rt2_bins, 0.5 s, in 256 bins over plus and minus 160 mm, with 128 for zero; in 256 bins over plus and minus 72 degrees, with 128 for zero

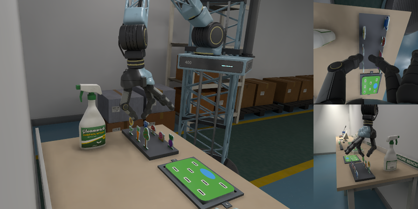R 661 -56 121, -9 5 -99, -83 55 11, 13, tips 0 -19 176, 30 124 157, 0 17 178, -30 124 157. Camera 1365 375 396, -86 -44 -27, -47 88 5

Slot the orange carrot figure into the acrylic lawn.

0 130 126 111 129 128 128 231 128 128 128 128 128 128 128 128 128 128 128 128
